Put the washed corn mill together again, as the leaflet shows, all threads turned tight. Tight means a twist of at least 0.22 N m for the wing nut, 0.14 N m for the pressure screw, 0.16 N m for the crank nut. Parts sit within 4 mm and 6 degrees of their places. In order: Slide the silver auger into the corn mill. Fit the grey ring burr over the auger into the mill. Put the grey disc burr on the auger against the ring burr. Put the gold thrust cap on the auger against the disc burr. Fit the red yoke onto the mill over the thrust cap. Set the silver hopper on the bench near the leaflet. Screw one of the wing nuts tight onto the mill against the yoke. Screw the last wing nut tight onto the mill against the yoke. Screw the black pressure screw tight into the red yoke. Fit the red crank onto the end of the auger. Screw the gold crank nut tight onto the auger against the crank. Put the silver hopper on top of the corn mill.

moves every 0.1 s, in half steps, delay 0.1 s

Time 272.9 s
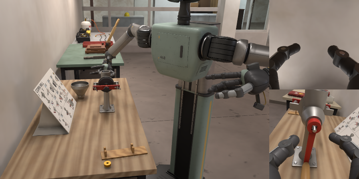C520 R450618648507508401404475491050t500465645i523602629m500533647r477603629e500546685 L562559416405530496501488401046t500532645i523397629m500469646r477397629e679553480

R503428470507496495500
R504420436509494493500
R505422414511492494500
R505428402511490496500
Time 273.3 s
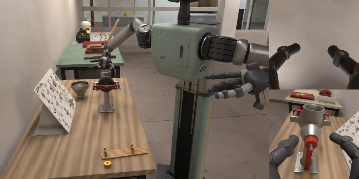C520 R450604643510513401403479487052t500465645i523602629m500534647r477603629e505535685 L562559416405530496501488401046t500532645i523397629m500469646r477397629e679553480

R506436394510486498500e534486501
R507444390510484500500
R507450388510482502500
R508454384508478503500
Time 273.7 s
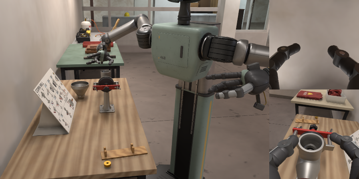C520 R451590620520521404404483476052t500464645i523602629m500534647r477603629e513531686 L562559416405530496501488401046t500532645i523397629m500469646r477397629e679554480

R508460384505476505500
R506466384503474509500
R507470380500472514500
R509474380498470516500
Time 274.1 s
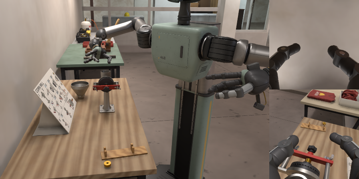C520 R453581595536527411411481458052t500464645i523602629m500534647r477603629e504536685 L562559416405530496501488401046t500532645i523397629m500469646r477397629e679554480

R511478380495470519500
R511482378492468523500
R511488376490466527500
R511494378489466529500
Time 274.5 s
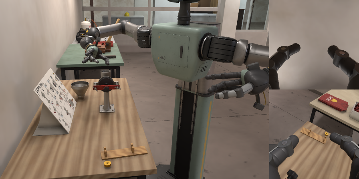C520 R455577568553531421427468439052t500464645i523602629m500534647r477603629e480541678 L562559416405530496501488401046t500532645i523397629m500469646r477397629e679554480

R513498379487464530500
R515500377485462534500
R517506377484462538500
R519512379484462540500e404510360
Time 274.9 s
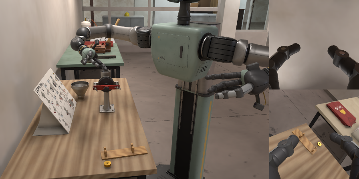C520 R457576541565538435456448426052t500464645i523602629m500534647r477603629e453546658 L562559415405530496501488401046t500532645i523397629m500469646r477397629e679554480

R519518379485460544500e419496346 Le500500500
R520526382485458544500e434482340
R522534386487458547500
R524540386486458548500
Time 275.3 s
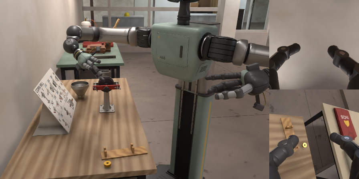C520 R461581515569553451498433426052t500464645i523602629m500534647r477603629e434546626 L562560415405530496501488401046t500532645i523397629m500469646r477397629e679554480

R523552392488458549500
R522560400492458549500
R522572408495460548500
R523582417497460548500
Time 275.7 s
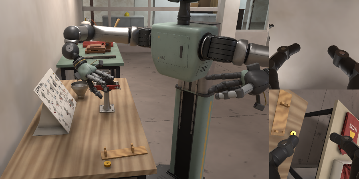C520 R465593491559574467546436438052t500464645i523602629m500534647r477603629e432538590 L562560415405530496501488401046t500532645i523397629m500469646r477397629e679554480

R519594428501460549500e547472366
R517600440502462549500
R515610454505464547500
R514614464507466546500
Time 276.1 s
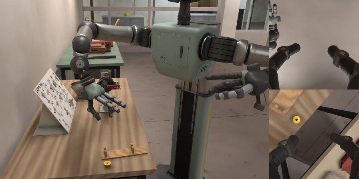C520 R468613474537591484581459458052t500464645i523602630m500534647r477603629e441533561 L562560415405530496501488401046t500532645i523397629m500469646r477397629e679554480

R512616476510470542500
R510614485510474538500
R507600495508480530500
R504584499505488521500
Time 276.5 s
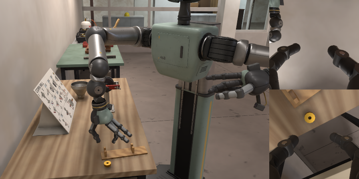C520 R470638468510599497597490478052t500464645i523602630m500534647r477603629e455538539 L562560415405530496501488401046t500532645i523397629m500469646r477397629e679554480

R502562502502494510500e531532472
R501540504e515520484
R499520504
hold
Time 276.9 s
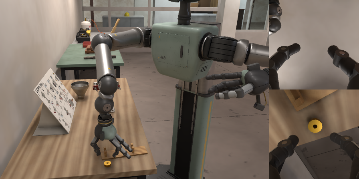C520 R470653468500600500599500484052t500464645i523602630m500534647r477603629e462545533 L562559415405530496501488401046t500532645i523397629m500469646r477397629e679553480

hold
R501498504
Rt500502500m500498500
R501506504t500501500
R503516505t500505499i500499501m500492498r500499501
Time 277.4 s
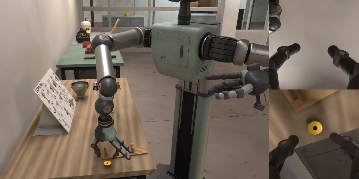C520 R470654468500600500599500484051t500465645i523602630m500534647r477603629e462546533 L562560415405530496501488401046t500532645i523397629m500469646r477397629e679553480

R505528505t500501500i500500499m500498500r500500499
R503534505t500502500m500498500
R501534504t500507499i500499501m500490498r500499501
R501528504t500501500i500502498m500500501r500502498
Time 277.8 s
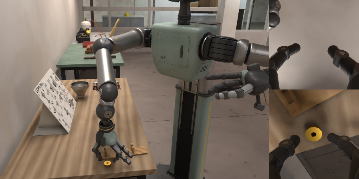C520 R471660468500600500599500484045t500467645i523600632m500530646r477600632e463550532 L562560415405530496501488401046t500532645i523397629m500469646r477397629e679553480

R502518502m500502500
R500508502i500503497m500505501r500503497
Ri500504496r500504496
Ri500504496r500504496
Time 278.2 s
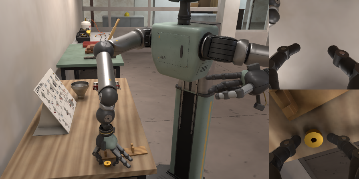C520 R471664468500600500599500484043t500469644i523599632m500529646r477599632e464553532 L562560415405530496501488401046t500532645i523397629m500469646r477397629e679553480

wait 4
R501498504
R501498506
hold
hold
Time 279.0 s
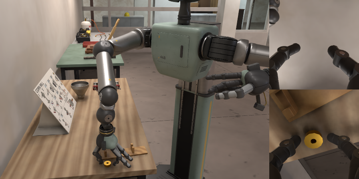C520 R471664469500600500599500484043t500468644i523599632m500529646r477600632e463553532 L562560415405530496501488401046t500532645i523397629m500469646r477397629e679553480

hold
Rt500503500i500503497m500497500r500503497
Rt500504500m500495500
hold
Rt500504500m500495500
Rt500504500m500495500
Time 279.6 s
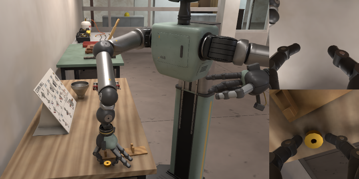C520 R471664469500600500599500484036t500471644i523599633m500525646r477599632e463553532 L562560415405530496501488401046t500532645i523397629m500469646r477397629e679553480

Rt500504500m500495500
Rt500504500m500495500
Rt500504500m500495500
Rt500502500m500495499
Rt500507498i500501499m500487495r500501499
Rt500513495i500498502m500479491r500498502
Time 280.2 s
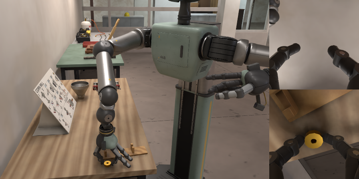C520 R471664469500600500599500484028t500475645i523599633m500521647r477599632e463553532 L562560415405530496501488401046t500532645i523397629m500469646r477397629e679553480

Rt500514495i500495504m500479491r500495504
Rt500515495i500494504m500479492r500494504
Ri500494504r500494504
Ri500495504r500494504
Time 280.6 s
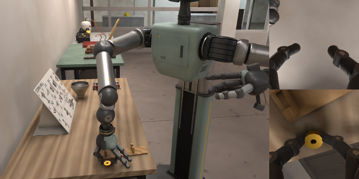C520 R471664469500600500599500484025t500476644i523593637m500519646r477593637e463553532 L562560415405530496501488401046t500532645i523397629m500469646r477397629e679553480

Ri500493504r500493504
hold
R502490502i500496502m500478491r500494503
R502476502i500496502r500494503
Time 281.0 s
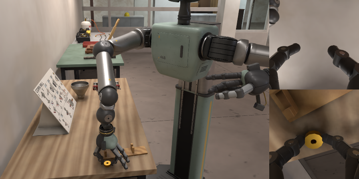C520 R471664469500600500599500484025t500476644i523585642m500519646r477585641e463553532 L562560415405530496501488401046t500532645i523397629m500469646r477397629e679553480

R500462502i500495502r500494503
R499450504
R497442506i500496502r500496502
R499432506
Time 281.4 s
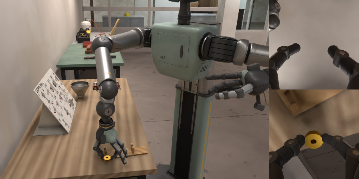C520 R471655469500600500599500484025t500476644i523580644m500519646r477580644e462548533 L562560415405530496501488401046t500532645i523397629m500469646r477397629e679553480

R497416508e486444514
R494398511498500498500e484430522
R494390515
R493386519498500498500
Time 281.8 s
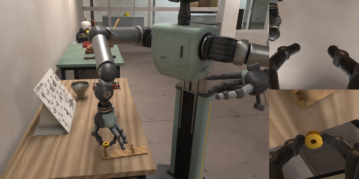C520 R470636470501600499599499484025t500476644i523579645m500519646r477578645e458536537 L562560415405530496501488401046t500532645i523397629m500469646r477397629e679553480

R491384519
R491386521498500498500e497424532
R491396519e506422529
R488412512e511440522
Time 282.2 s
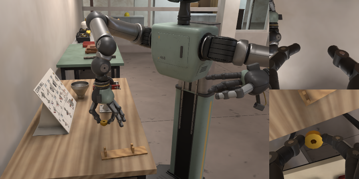C520 R468612474502600497599498484025t500476644i523579645m500519646r477578645e455520545 L562559415405530496500488401046t500532645i523397629m500469646r477397629e679554480

R489434508500500498500e510462514
R493454505e509474507
R495472505e510478504
Re508488499
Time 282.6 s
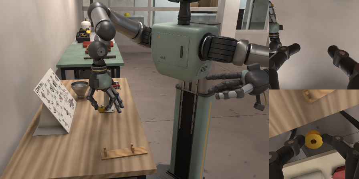C520 R467599475503600497599496484025t500476644i523579645m500519646r477578645e456510550 L562560415405530496501488401046t500532645i523397629m500469646r477397629e679554480

hold
hold
hold
B499499498
B497497489
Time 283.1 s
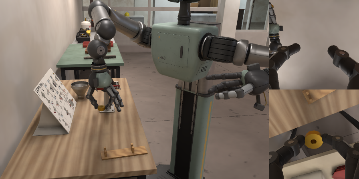C520 R466598475503600497599497484025t500476644i523579645m500519646r477578645e457508550 L562560415405530496501488401046t500532645i523397629m500469646r477397629e679554480

B494493475
B491490462
B489486451
B486484441
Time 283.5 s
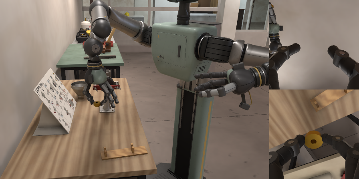C520 R459598489503600497597497476025t500476644i523579645m500519646r477578645e456508561 L549560421405530504492488401046t500532645i523397629m500469646r477397629e673554477

B484482434
B483481429
B482480426
B482480426
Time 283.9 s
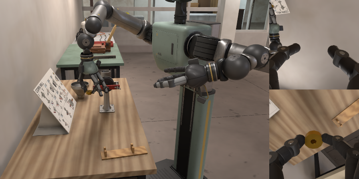C520 R444598524502600497590497456025t500476644i523579645m500519646r477578645e456508594 L518560440407530524472488405046t500532645i523397629m500469646r477397629e652554469

B482481427
B484482432
B485484437
B488486447
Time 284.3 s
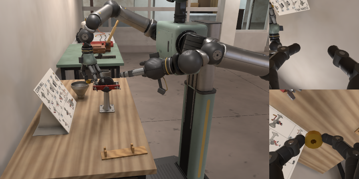C520 R438598564501600496578496438025t500476644i523579645m500519646r477578645e465508630 L492559465415530543452488413046t500532645i523397629m500469646r477397629e629554465

B490489458
B493491469
B496495482
hold
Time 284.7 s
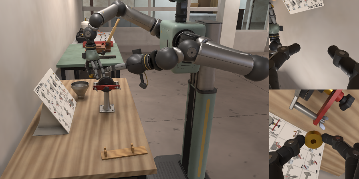C520 R438598585501600496571496429025t500476644i523579645m500519646r477578645e474508650 L480559481420530553442488419046t500532645i523397629m500469646r477397629e614554465

hold
hold
hold
hold
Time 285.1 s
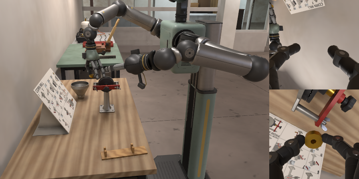C520 R438598585501600496570497429025t500476644i523579645m500519646r477578645e475509652 L480560481421530553442488419046t500532645i523397629m500469646r477397629e613554465

R503498519494494499500
R505500533488486498500
R503494547480476499500
R501486559474470500500
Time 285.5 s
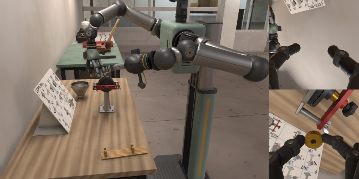C520 R438598590502599490575492435025t500476644i523579645m500519646r477578645e474509658 L480560481420530553442488419046t500532645i523397629m500469646r477397629e613554465

R500478567467462503500
R497472570463454506500
R495470568460454510500
R496474562461454516500
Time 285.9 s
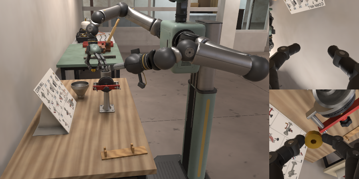C520 R438594604505594467592482464025t500476644i523579645m500519646r477578645e478512685 L480559482421530553442488419046t500532645i523397629m500469646r477397629e613554465

R497480560462456522500e545528600
R497484558462456524500e549528591
R499488559463458529500
R499492557465460533500 L502498502
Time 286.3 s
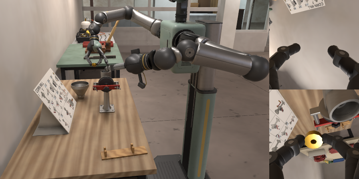C520 R437590616505582443600494500025t500476644i523579645m500519646r477578645e488518708 L480560481421530553442488419046t500532645i523397629m500469646r477397629e613554465

R500498555466462535500
R502504555468464538500
R504508553467464541500
R504510551469466546500
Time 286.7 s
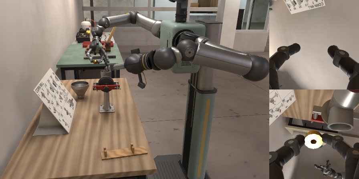C520 R437589627503566425593525526025t500476644i523579645m500519646r477578645e499527722 L480560482421530553442488419046t500532645i523397629m500469646r477397629e613554465

R504514549471470546500
R507518548470470548500
R507522546470472550500
R507524546472474550500
